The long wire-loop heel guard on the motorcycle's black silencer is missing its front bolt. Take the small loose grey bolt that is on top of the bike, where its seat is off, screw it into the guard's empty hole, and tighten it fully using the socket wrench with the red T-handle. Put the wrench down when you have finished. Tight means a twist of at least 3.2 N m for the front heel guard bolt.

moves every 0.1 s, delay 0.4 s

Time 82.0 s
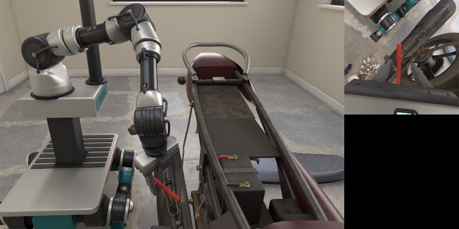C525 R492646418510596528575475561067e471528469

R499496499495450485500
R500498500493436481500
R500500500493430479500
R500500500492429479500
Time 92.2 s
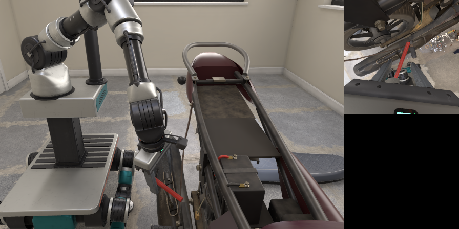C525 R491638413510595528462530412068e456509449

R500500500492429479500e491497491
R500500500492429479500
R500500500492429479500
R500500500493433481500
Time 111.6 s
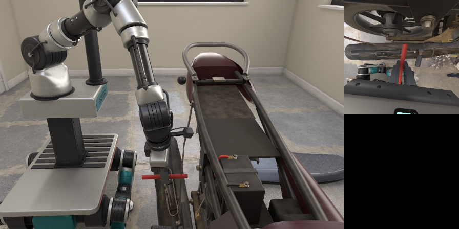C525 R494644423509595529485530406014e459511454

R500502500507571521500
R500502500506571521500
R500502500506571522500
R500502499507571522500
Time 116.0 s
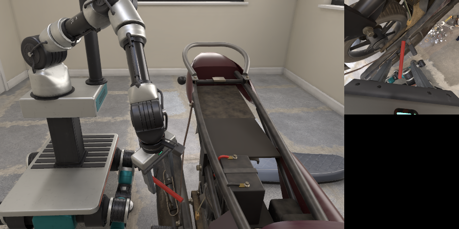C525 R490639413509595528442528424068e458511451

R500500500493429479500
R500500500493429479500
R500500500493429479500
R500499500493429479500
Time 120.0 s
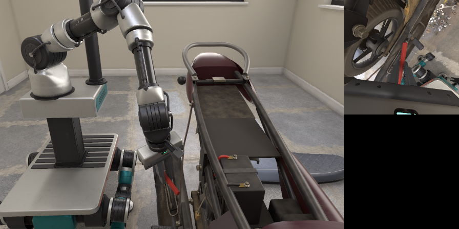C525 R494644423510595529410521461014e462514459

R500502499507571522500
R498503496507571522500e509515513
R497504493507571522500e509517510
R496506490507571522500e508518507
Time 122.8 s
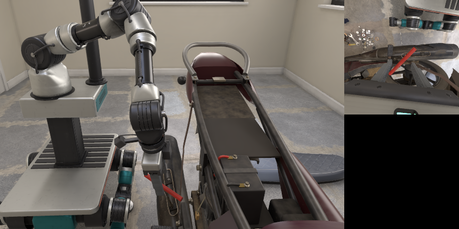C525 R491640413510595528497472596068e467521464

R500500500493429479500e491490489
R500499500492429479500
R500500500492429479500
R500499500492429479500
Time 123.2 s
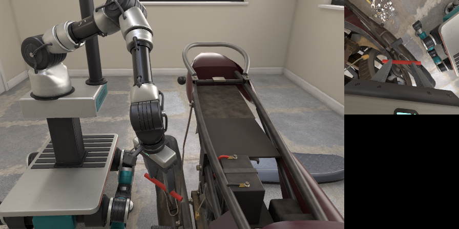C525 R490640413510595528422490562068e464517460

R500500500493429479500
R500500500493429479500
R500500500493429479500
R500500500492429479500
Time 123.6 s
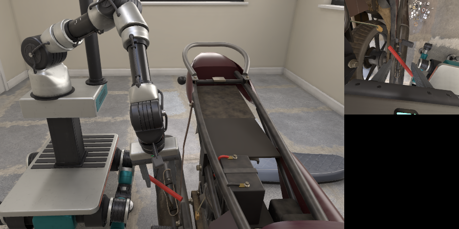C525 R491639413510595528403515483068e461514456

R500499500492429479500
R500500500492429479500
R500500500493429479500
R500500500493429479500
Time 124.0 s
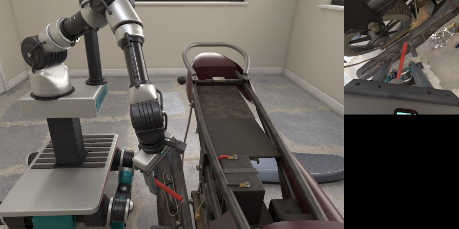C525 R491640413510595529453530417068e457510450

R500500499493429480500e488496486
R500499500493429479500e492497491
R500500500492429479500
R500500500493429479500
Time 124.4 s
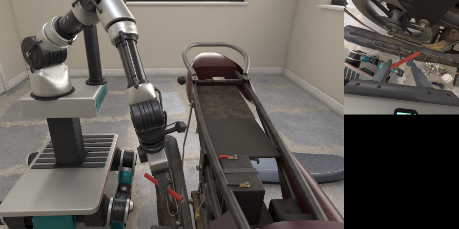C525 R491640414510595528536523410068e452507445

R500500500493432480500
R500500499495452486500
R500500500497474492500
hold
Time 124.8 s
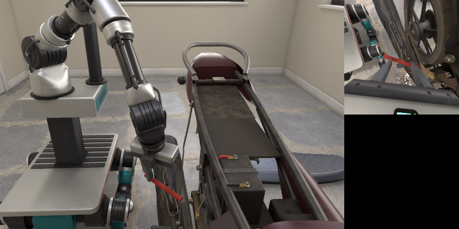C525 R491640413510596528594500467068e448506440

hold
hold
hold
R501511503
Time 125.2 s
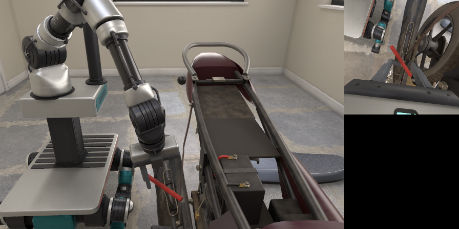C525 R491640413510596528597484519068e444505436

R503522505
R503526507
R503521505500500500460
R501512503500500500460
R501506501500500500460
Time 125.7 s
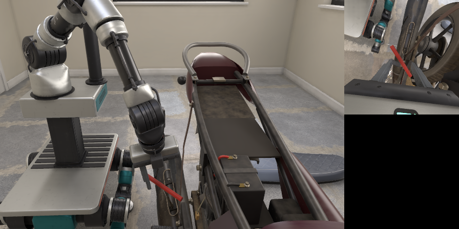C525 R491641414510596528597484520068e444505436

R500502501500500500460
hold
hold
R501500502500504501500
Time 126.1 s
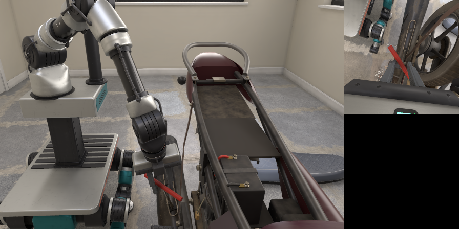C525 R491648415510596528597484520030e446510434

R502498506502523507500
R504496511505545513500
R505495515507562518500
R506495516508569519500
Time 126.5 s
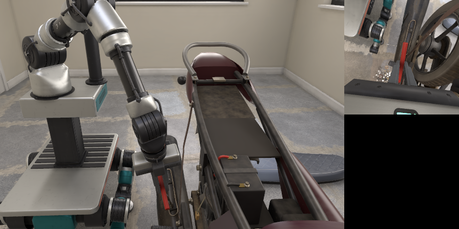C525 R491648415510596528597484519014e446511434

R506495517508571520500
R506496517508571520500
R505497513508571520500
R503499508508571520500
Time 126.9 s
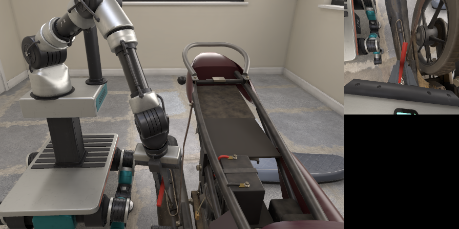C525 R492647418509596527595500470014e450509439

R502501503508571520500
R501501501508572520500
R501502500507572520500
R501502500507572520500
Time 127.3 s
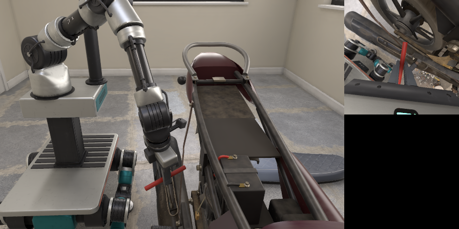C525 R494645423509596527540522411014e456509449

R501502500507571520500
R501502500507571521500
R501502500507571521500e512512519
R501502500506571521500
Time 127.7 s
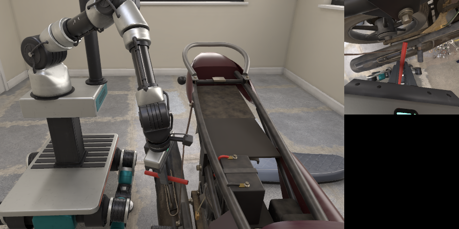C525 R494645424509595529457530415014e460512455

R501502500506571521500
R501502500506567520500
R500502500504548515500
R500502500502527508500
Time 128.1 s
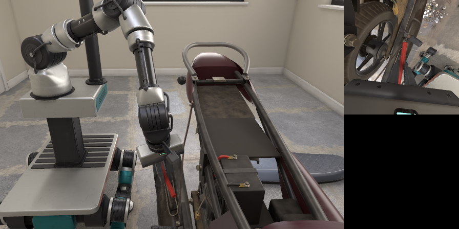C525 R494645424510595529404517478014e463515460

hold
hold
hold
R499502500501512504500
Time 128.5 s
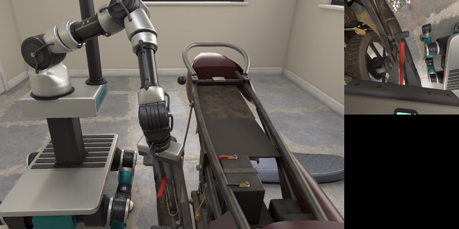C525 R494645424510595528410497543018e466518465

R499502500502520507500
R499502500503527508500
R499502500503530509500
R499502500503530509500
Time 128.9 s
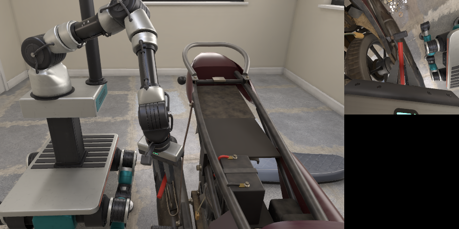C525 R494645424510595528412496547019e466518466

R499501500503531509500
R499501499503531509500
R499501499503530509500
R499501499503523507500e504507505
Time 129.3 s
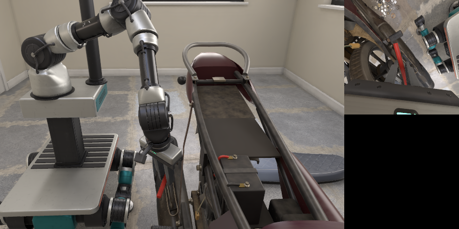C525 R494645424510595528426488567026e467519467

R499501500502516505500
hold
hold
hold
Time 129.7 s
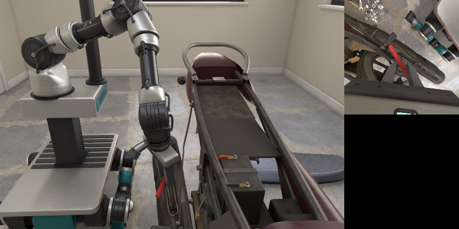C525 R494645424510596528448481584036e468520468

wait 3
R499501500502517505500
R499501500503527508500
R499501500504535511500
R499501500504537511500
R499501500503531509500
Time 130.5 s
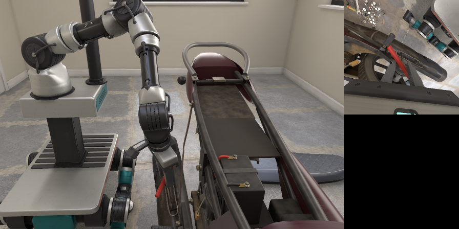C525 R494645424510595528452480586038e468521469

hold
hold
hold
hold
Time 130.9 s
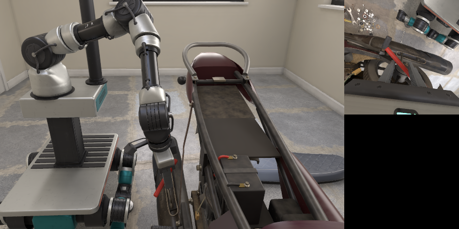C525 R494645423510595528474475593047e469522470

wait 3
R499501500500499500500
R499501500498483495500
R500501500497469491500
R500501501496460489500
R500501501496458488500e497496495
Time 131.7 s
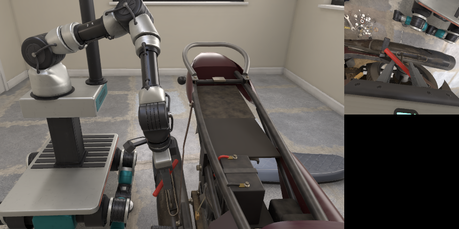C525 R494645424510595528481474595050e469522470

R500500502496457488500
R500500501495456487500
R500500500495458488500
R498501495497470491500
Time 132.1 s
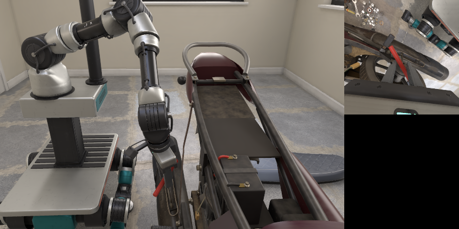C525 R494645423510595528450480585032e468521468

R496503489
R495504485
R494505483
R496503488
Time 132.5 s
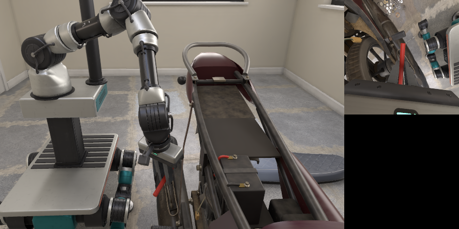C525 R494645424510595528412495548015e467519466

R498501493499500500536
hold
hold
hold
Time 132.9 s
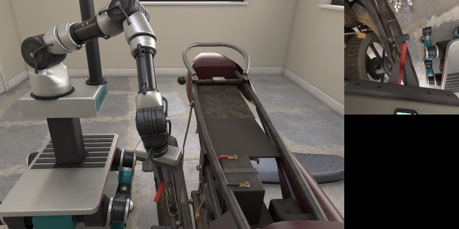C525 R493647420510595529407499536014e466520461

R500499499
R498493493
R496486487
R495481486
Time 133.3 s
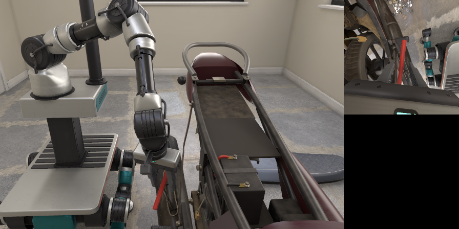C525 R492647418510595529407499536050e466521460

R496481490
R498487495
R499493497
hold
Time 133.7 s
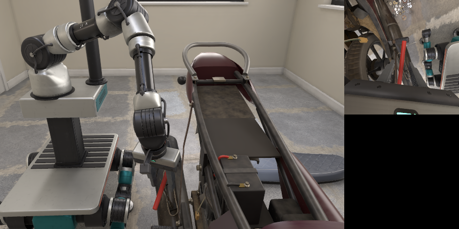C525 R492645416510595529407499536050e465520460

hold
R500500500
hold
hold
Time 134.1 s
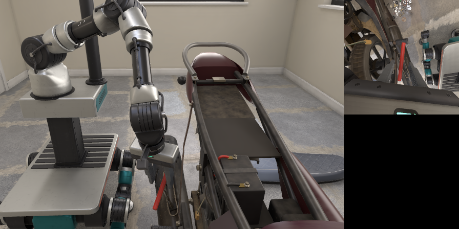C525 R491640414510595529407499536050e464517459

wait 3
R501498499499500498500
R501495499499501494500
R502491497499502489500
R501489496500502484500
R501490496500502480500e481479482
R497494496499503478500e479482477
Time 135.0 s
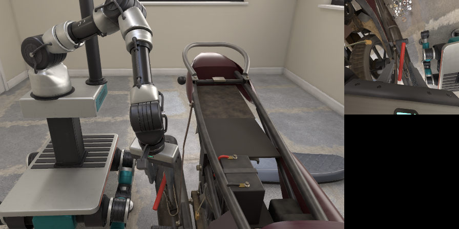C525 R491640413510595528407499536050e464517459

R494498496499503477500e479487473
R492501496499503476500
R491502496499503476500
R490503496499503476500
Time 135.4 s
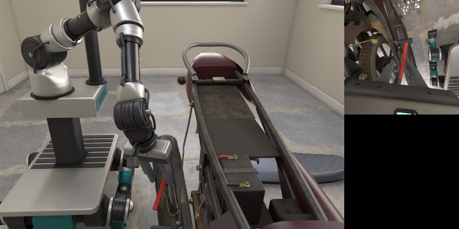C525 R491637412526592528409515538050e459511455

R489503496499503476500
R489503495499503476500
R489502495499503476500e483526461
R489501496499503476500
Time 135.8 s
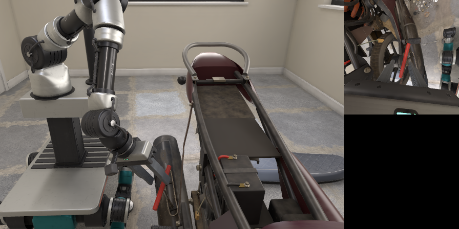C525 R489637411551582525417539541050e452507445

R488501496499503476500
R487501496499504476500
R487501496499503476500
R487501496499503476500
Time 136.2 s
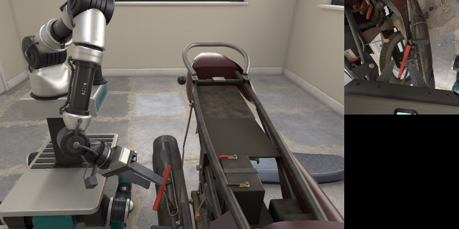C525 R486638409573565522433560543050e446513432

R487501495499503476500
R487502496500503476496
R489505499500503476500e468554473
R493509501499503477495e462557475
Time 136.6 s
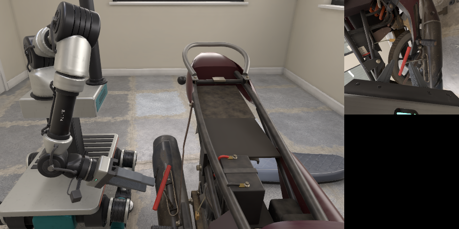C525 R481638408588543519454577544050e439525418

R498514504499503477500e459561479
R503518506499503477496e459566485
R507519508499503478500e462566492
R510520508499503481500e469562499
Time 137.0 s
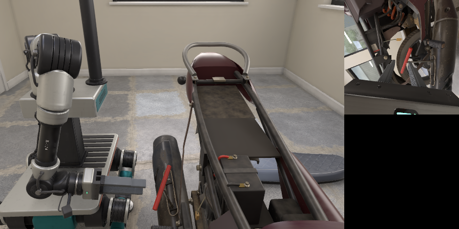C525 R477639407597517516478586545046e429542408

R512515506500503487500e478545502
R512511505500502493500e485528502
R509506503
hold
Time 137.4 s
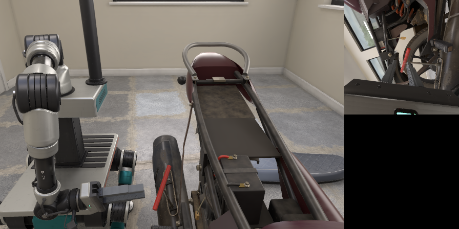C525 R478644409599490512503589545037e416564402

R501501500500500500500
R500500500
hold
hold
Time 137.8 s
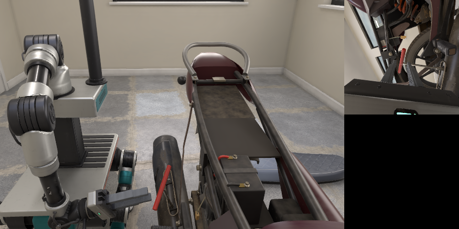C525 R481648411597478510516588544037e409576402

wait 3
R502500500
R505499501e496500499
R510497501e493500498
R514496501e494497498
R517495501e500496499
R517495501
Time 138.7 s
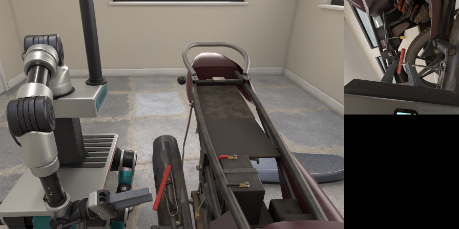C525 R482649411597478510515588544037e409576402

R514496501
R510497501
R506499501
hold
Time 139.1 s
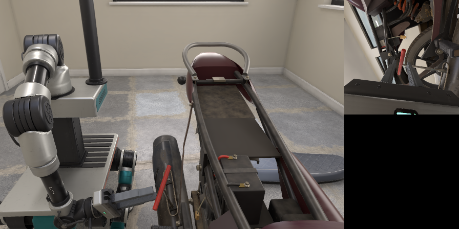C525 R486647411597478510516588544037e408576402

R501500500
hold
R500500500500500500463
R500500500
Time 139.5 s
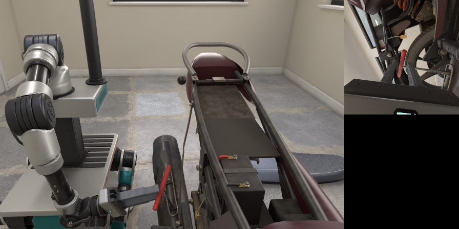C525 R490646411597478510516588544037e409575402

hold
hold
hold
hold
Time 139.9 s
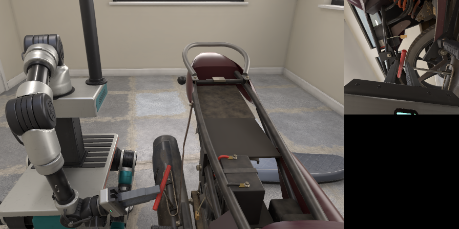C525 R490646412597478510516588544016e409575402

R502496507495500502500
R505492514490499504500
R508489520486499505500
R508489521485499505500
R505491515489500504500
R502493507494500502500
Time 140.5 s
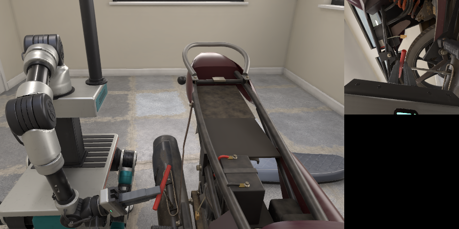C525 R490646412597478510515589544014e410574402

R500494500
R499492498
R499489497
R498486496
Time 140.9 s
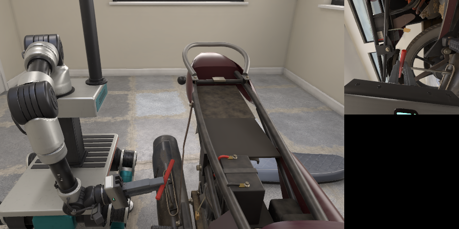C525 R493643419598486513510595530014e413566401

R498485496
R498482495
R499475493501500500500
R500467492503501501500
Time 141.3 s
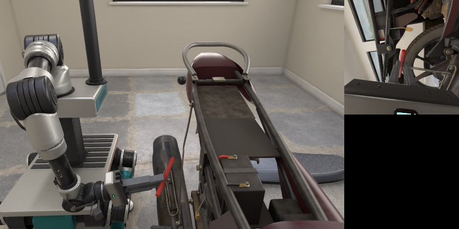C525 R493640418598487513509596528014e413563401

R503461492506502504500
R507460494509504507500
R512462496513505510500
R514465498515506512500
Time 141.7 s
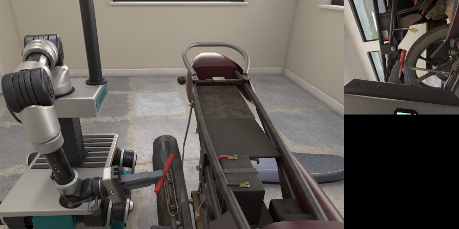C525 R492634417598487513509596528014e412557400

R515468500517507513500
R516469501517507514500
R516470502517507514500
R516470502517507514500
